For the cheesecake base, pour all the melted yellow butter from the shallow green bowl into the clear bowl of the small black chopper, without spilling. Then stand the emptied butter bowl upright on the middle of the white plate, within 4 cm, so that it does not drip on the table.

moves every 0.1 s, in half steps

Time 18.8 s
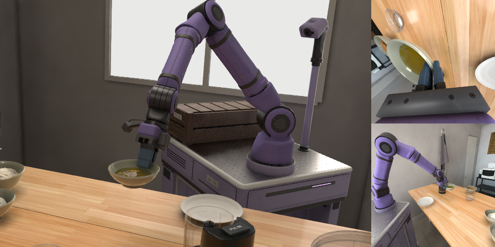C515 R479603515481588457535547581007e518501618

R578478428501480506500e514498456
R580482429503484507500
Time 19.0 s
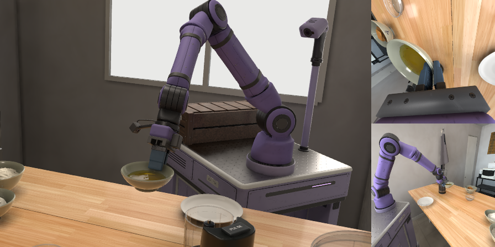C515 R489600505483589457526546585007e520501613

R577486432504486508500
R573488434503490510500
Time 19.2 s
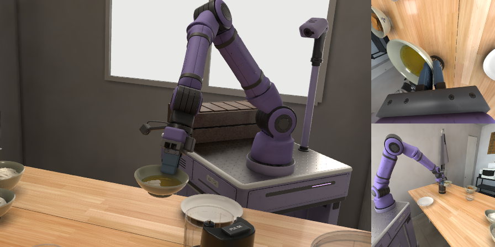C515 R498600497482589458520545587007e523500607

R567490440500494507500
R557494450499496504500
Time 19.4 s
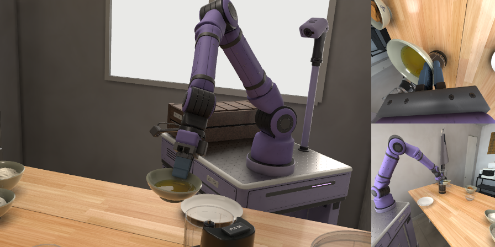C515 R505599490481589458518545588007e528499600

R541496466500498503500
R531496478
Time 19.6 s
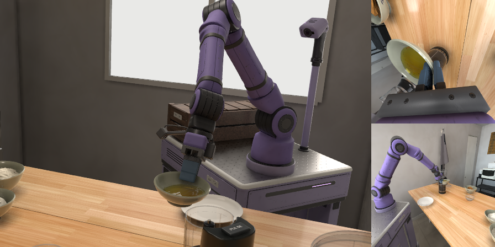C515 R509599487481589459517544588007e530499595

R518496488
R508496496
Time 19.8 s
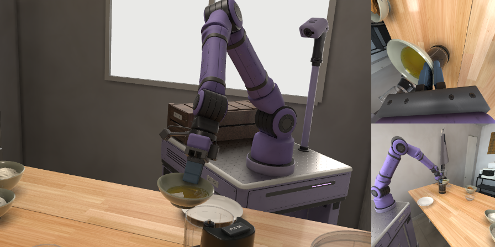C515 R511600485481589459517544588007e531499594

hold
hold
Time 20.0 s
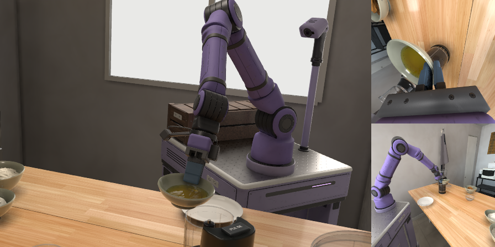C515 R511600485481589459517544588007e531499593

hold
R502494504
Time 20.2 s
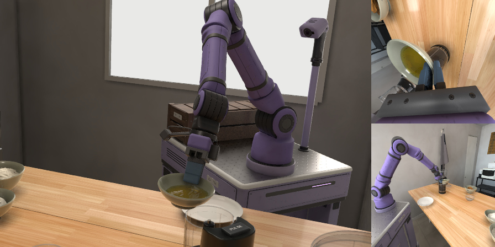C515 R511600485481589459517544588007e531499593

hold
hold
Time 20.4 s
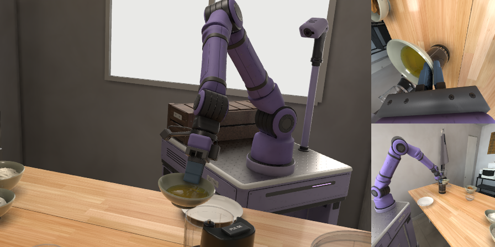C515 R511599485481589459517544588007e531499594

R500494503
hold
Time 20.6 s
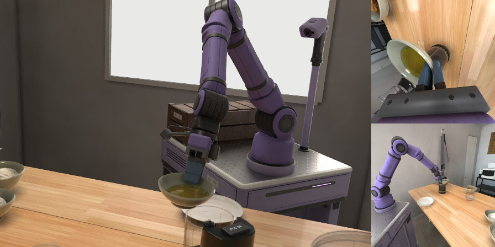C515 R511599485481589459517544588007e531499594

hold
hold
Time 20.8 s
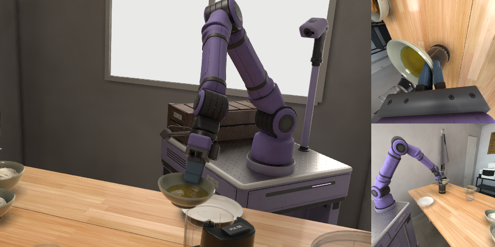C515 R511599485481589459517544588007e531499594

hold
hold
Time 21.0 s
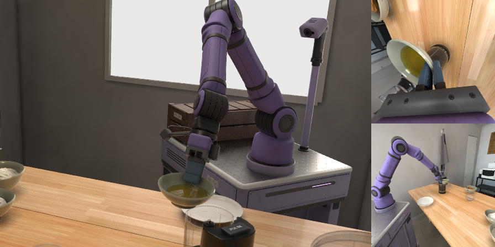C515 R511599485481589459517544588007e531499594

hold
hold
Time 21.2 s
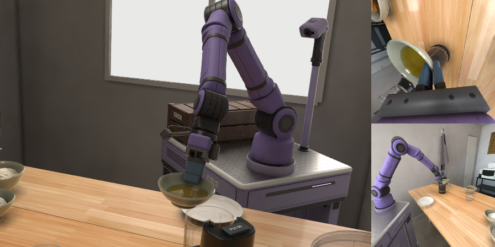C515 R511599485481589459517544588007e531499594

hold
hold
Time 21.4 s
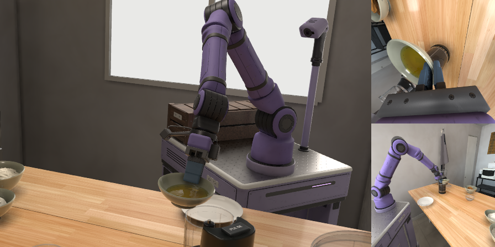C515 R511599485481589459517544588007e531499594

R503492502499500504500
R506490502503500510500
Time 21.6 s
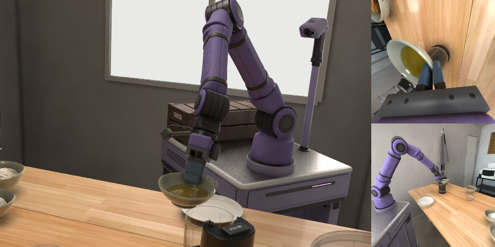C515 R511599485480589459516544588007e532498593

R509490501506500512500
R509488501507500515500
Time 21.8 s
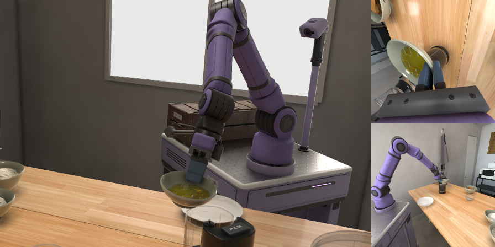C515 R512599485476589462514542590007e535497592

R509488501505500513500
R509490501505500513500
